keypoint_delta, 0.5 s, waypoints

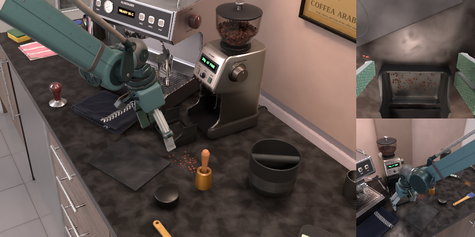R -39 805 1093, 23 96 12, -47 0 88, 138. Camera 830, 1 56 83, 100 -2 0

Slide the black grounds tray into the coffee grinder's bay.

R501501500488500520509499480
